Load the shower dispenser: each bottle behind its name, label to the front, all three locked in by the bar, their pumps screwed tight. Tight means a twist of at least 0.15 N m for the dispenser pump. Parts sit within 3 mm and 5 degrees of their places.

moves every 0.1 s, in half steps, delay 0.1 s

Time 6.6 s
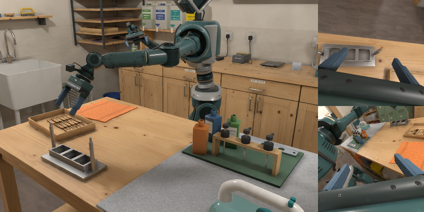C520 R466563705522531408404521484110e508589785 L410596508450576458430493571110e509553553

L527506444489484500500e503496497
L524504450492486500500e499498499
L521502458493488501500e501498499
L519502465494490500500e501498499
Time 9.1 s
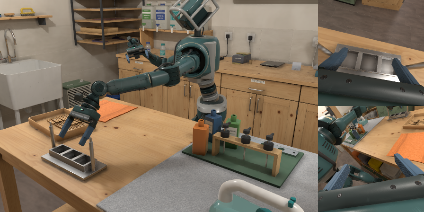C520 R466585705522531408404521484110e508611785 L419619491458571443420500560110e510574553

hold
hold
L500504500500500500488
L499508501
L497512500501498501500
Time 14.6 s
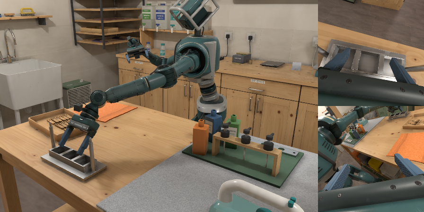C520 R466585705522531408404521484110e508611785 L417630490457571444419498558098e506576555

L497534497
L499520499
L501510499
hold
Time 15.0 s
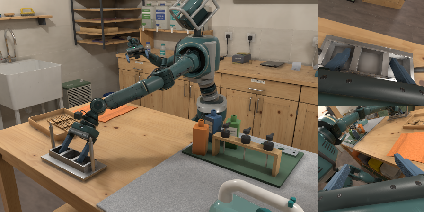C520 R466585705522531408404521484110e508611785 L417636489458571443419499558098e503579556

hold
L500500500500500500475
hold
hold
hold
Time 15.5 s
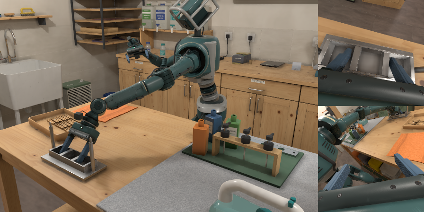C520 R466585705522531408404521484110e508611785 L417636489458571443419499558088e503579556

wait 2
L500498500
L500492500
L500484500
L500468500
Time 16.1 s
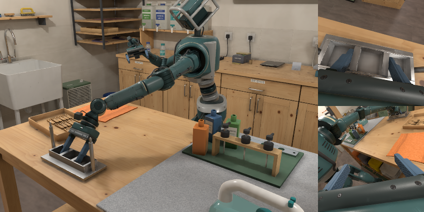C520 R466585705522531408404521484110e508611785 L417636489458571443419498559083e503579556

L500450500
L501436501
L503430506
L503444503
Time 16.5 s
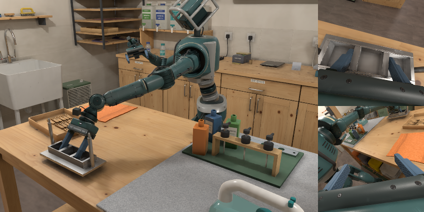C520 R465585704522532408404522484110e508611785 L417631489459572444419499558083e504577556

L500460503
hold
L501482504
hold
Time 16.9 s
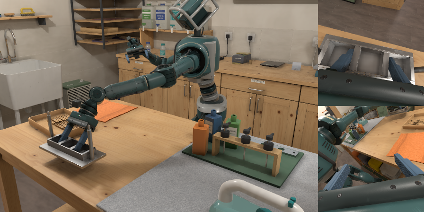C520 R465585704522532408404522484110e508611785 L417625489458571444419499558083e506575555

hold
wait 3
L503482506
hold
hold
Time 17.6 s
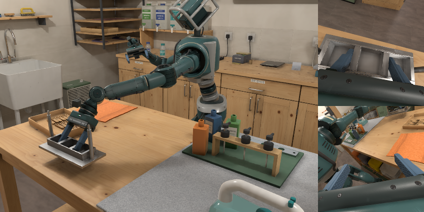C520 R465585704522532408404522484110e508611785 L417624489458571444419499559083e506575555

hold
L514488512
L526490519
L544494533
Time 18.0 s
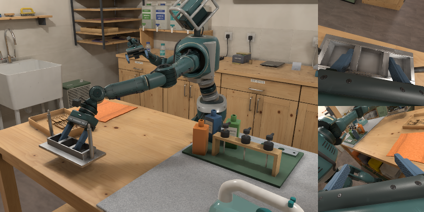C520 R465585704522532408404522484110e508611785 L417624490458571444419498559083e507575554

L561496544
L577500556
L589502562
L594504565
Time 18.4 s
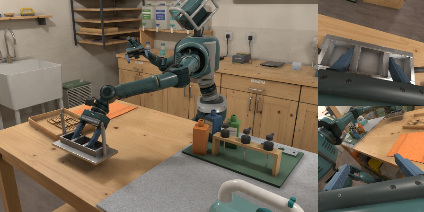C520 R465585704522532408404522484110e508611785 L429626498458571443419499558083e523574549

L594504565e596492492
L594504565e591496500
L594504568
L594504568
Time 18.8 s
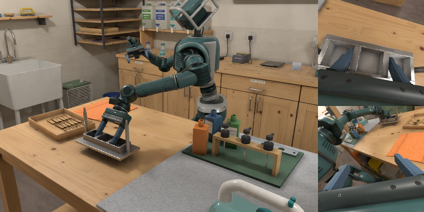C520 R466585704522532408404522484110e508611785 L448629511458571443419499558083e543572547

L591504565
L583504556
L571500549
L551496537
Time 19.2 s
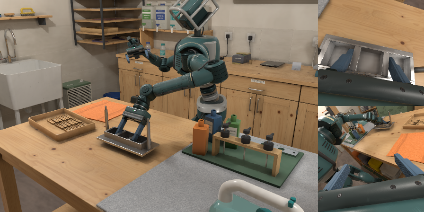C520 R466585704522531408404521484110e508611785 L466632524458571444419499559083e560569550

L535494525
L519492512
hold
hold
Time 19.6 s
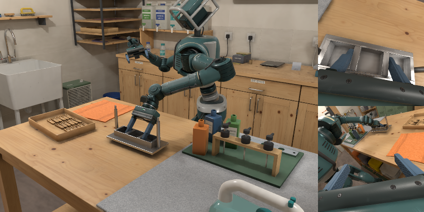C520 R466585705522532408404521484110e508611785 L474634529458571443419499558083e566568552

L501488504
L501488504
L501492504499502501500
L501496504
L503500503
